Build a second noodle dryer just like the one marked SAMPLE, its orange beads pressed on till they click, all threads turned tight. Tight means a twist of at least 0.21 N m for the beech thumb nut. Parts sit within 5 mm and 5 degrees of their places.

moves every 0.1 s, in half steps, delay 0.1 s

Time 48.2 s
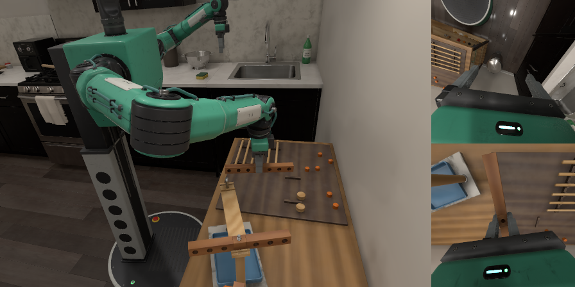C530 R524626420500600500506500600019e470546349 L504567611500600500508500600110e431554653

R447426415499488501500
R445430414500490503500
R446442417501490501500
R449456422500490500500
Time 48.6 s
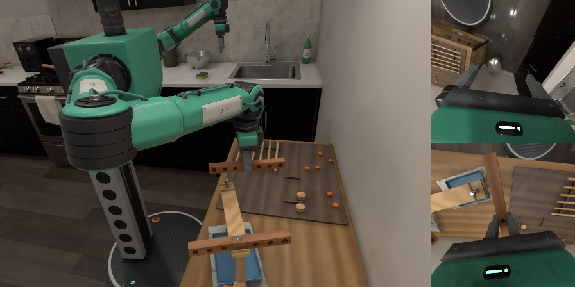C530 R511610401499600500497500600019e443543335 L504567611500600500508500600110e431554653

R458476439499492501500
R470488455499494501500
R484496475
hold
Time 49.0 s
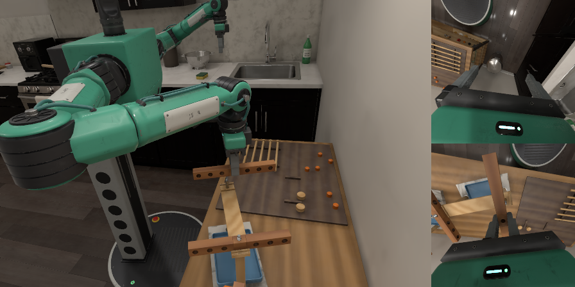C530 R503605390499600500491500600019e432544332 L503567610501600500508500600110e431553653

R499498499
hold
hold
hold
hold
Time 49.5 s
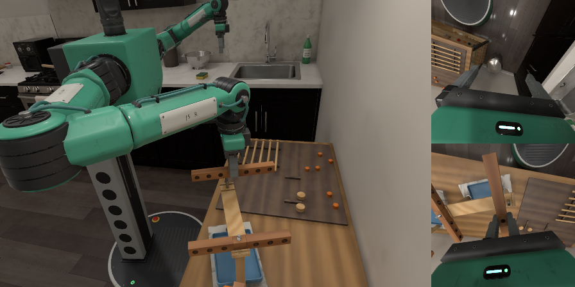C530 R503605389499600500491500600019e431545331 L504567610500600500508500600110e431553653

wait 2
R493500505501498501500
R488502508e501492501
R484504512502500504500
R482506514502500504500
